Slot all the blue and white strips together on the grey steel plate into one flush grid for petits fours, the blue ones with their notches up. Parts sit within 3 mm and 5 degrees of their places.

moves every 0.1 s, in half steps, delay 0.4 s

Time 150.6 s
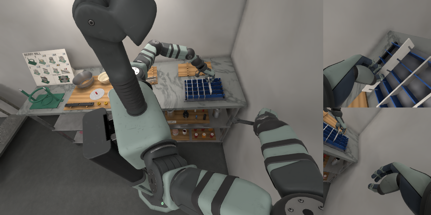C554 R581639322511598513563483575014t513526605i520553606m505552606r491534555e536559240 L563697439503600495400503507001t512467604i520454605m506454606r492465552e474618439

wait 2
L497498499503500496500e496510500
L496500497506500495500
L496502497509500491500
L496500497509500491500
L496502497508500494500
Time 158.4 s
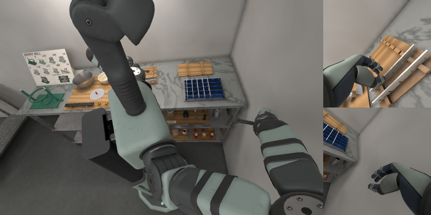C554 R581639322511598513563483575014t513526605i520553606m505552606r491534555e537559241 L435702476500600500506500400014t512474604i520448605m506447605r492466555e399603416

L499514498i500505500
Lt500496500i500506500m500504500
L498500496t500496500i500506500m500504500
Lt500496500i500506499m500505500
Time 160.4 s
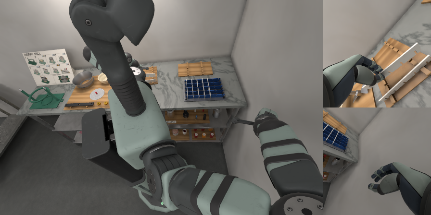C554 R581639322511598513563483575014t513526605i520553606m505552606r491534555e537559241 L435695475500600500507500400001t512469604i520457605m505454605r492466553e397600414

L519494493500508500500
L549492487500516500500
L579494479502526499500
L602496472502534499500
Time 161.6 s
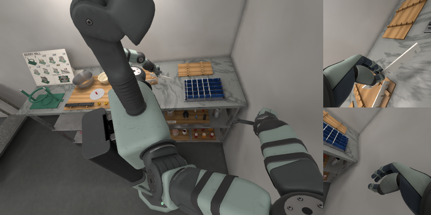C554 R581639322511598513563483575014t513526605i520553606m505552606r491534555e537559241 L472694466501600500466501406001t512469604i520457605m505454605r492466553e406604423

L620498468501538497500
L618498468499538498500
L618496468499538498500
L616498468502538499500
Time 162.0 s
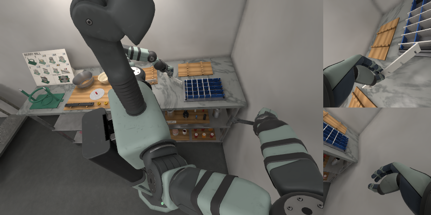C554 R581639322511598513563483575014t513526605i520553606m505552606r491534555e537559241 L497694459501600500442500419001t512469604i520457605m505454605r492466553e418609432

L617498467502538499500
L617498467499538498500
L618496468499538498500e597522503
L616496469501538497500
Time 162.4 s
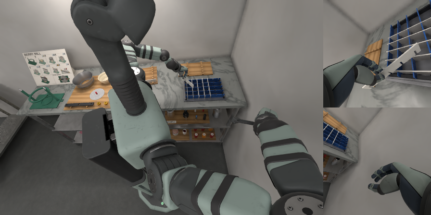C554 R581639322511598513563483575014t513526605i520553606m505552606r491534555e537559241 L522694453502600499422501438001t512469604i520457605m505454605r492466553e435613439

L611500468499538498500
L604498471501534497500
L592500475502530499500
L568504480502522499500
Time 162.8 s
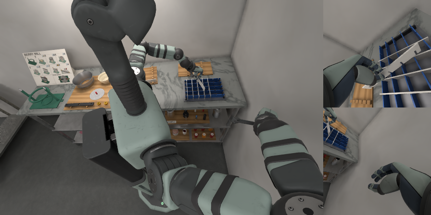C554 R581639322511598513563483575014t513526605i520553606m505552606r491534555e537559241 L547694446503600498408502462001t512469604i520457605m505454605r492466553e455617441

L548508485500516500500
L525508492500508500500
L511504495499504498500
L501502497
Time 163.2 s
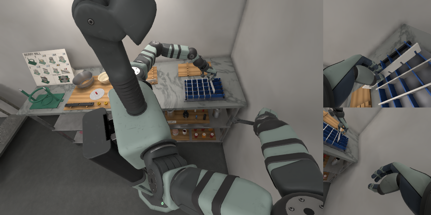C554 R581639322511598513563483575014t513526605i520553606m505552606r491534555e537559241 L568694440503600498401503485001t512469604i520457605m505454605r492466553e474620438

hold
hold
hold
hold
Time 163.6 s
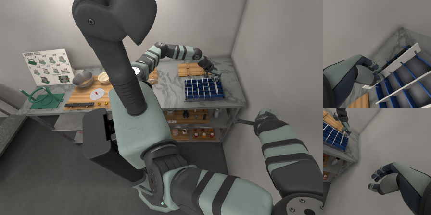C554 R581639321511598513563483575014t513526605i520553606m505552606r491534555e537559240 L573696439503600498400503491001t512469604i520457605m505454605r492466553e482621436

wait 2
L497500499503500501500
L499502498507502501500
L498502496507502501500
L498502496
L498504496
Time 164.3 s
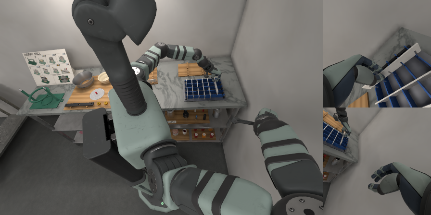C554 R581639322511598513563483575014t513526605i520553606m505552606r491534555e537559240 L573696439503600498400503491001t512469604i520457605m505454605r492466553e482621435

L499508498
L497510499
L497510499
L499510498
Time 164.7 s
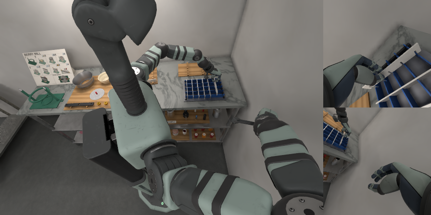C554 R581639322511598513563483575014t513526605i520553606m505552606r491534555e537559240 L573697439503600501400503491001t512469604i520457605m505454605r492466553e482621435

L499508498
L496508497
L496510497
L499510498
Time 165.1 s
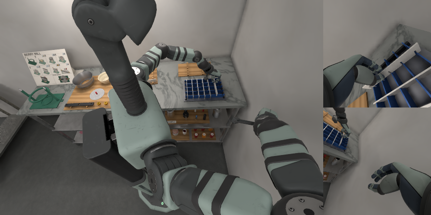C554 R581639322511598513563483575014t513526605i520553606m505552606r491534555e537559240 L573700439503600501400503491001t512469604i520457605m505454605r492466553e483622435

L499508498
L497508499498500501500e509514496
L497508499
L499508498496500500500
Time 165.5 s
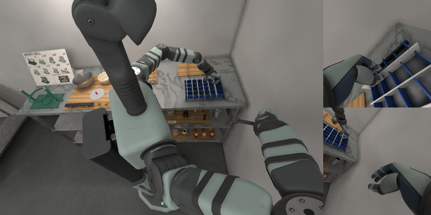C554 R581639322511598513563483575014t513526605i520553606m505552606r491534555e537559240 L573702439503600501400503492001t512469604i520457605m505454605r492466553e483623435

L499508498
L497510499496500500500
L497510499
L497508499
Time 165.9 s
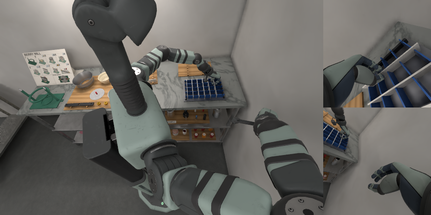C554 R581639322511598513563483575014t513526605i520553606m505552606r491534555e536559240 L573704439502600500400502492001t512469604i520457605m505454605r492466553e484625434

hold
hold
hold
L499500498t500499500i500501500
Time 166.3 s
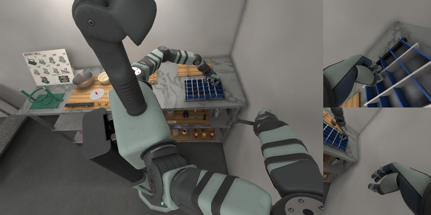C554 R581639322511598513563483575014t513526605i520553606m505552606r491534555e536559240 L573707439502600497400502491001t512469604i520457605m505454605r492466553e485626433

Lt500499500i500501500m500501500
Lt500501500i500499500m500499500
L497498499
L497492499t500501500i500498500m500498500
L497482499t500502500i500498500m500498500
L497464499t500505500i500494500m500495500
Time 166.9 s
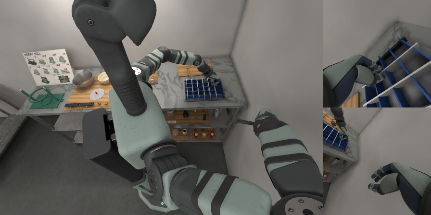C554 R581639321511598513563483575014t513526605i520553606m505552606r491534555e536559240 L573707439502600497400502491002t512469605i520456606m505454605r492466553e485627433

L491450500500498500500t501504500i500493500r500500501
L470452503500490500500t501502500i500494500r500500502
L444468508500482500500m500498501
L411484515500472500500
L388492522500466500500r500500501
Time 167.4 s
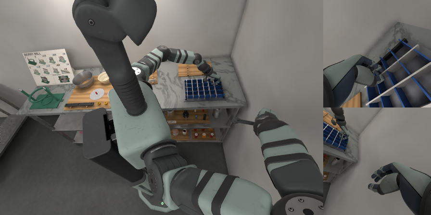C554 R581639322511598513563483575014t513526605i520553606m505552606r491534555e536559240 L573704439502600497400502492007t512472604i520453605m505451605r492466553e484625434

L376498523500462500500
L373498523501460502500
L375498522501460502500
L375498522501460502500
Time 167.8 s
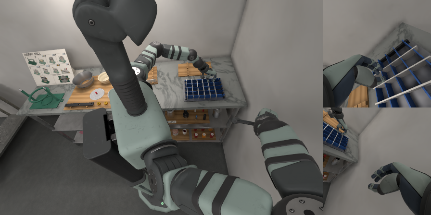C554 R581639321511598513563483575014t513526605i520553606m505552606r491534555e536559240 L562697441502600498402502479014t512474604i520448605m505447605r492466555e472620439

L375500522501460502500
L375500522500460500500
L375500522500460500500
L375498522499460503500e422474474
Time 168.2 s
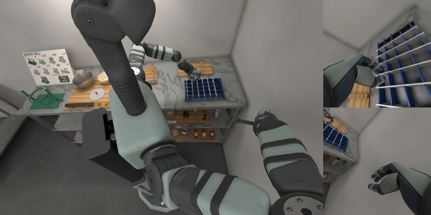C554 R581639322511598513563483575014t513526605i520553606m505552606r491534555e536559240 L537696447502600498412501453014t513474604i520448605m505447605r492466555e450617441

L376498523499460503500e429468468
L376498523501460502500e430468461
L376498521501460502500e432472458
L376498521501460502500e438472455
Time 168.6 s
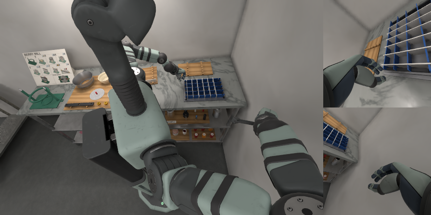C554 R581639322511598513563483575014t513526605i520553606m505552606r491534555e537559241 L511697452502600499429501429014t513474604i520448605m505447605r492466555e430613437

L373498523501460502500e445470456
L375498522500460500500e451468455
L375498522500460500500
L378500520501462502500
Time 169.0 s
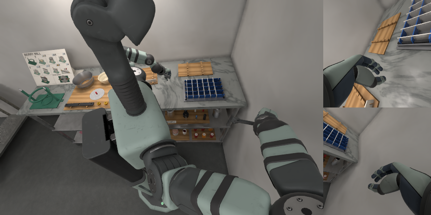C554 R581639322511598513563483575014t513526605i520553606m505552606r491534555e537559241 L485697457501600499453500412014t513474604i520448605m505447605r492466555e414606430

L391498518501466502500
L405498516501470502500
L428500513500476500500
L450504507500484500500
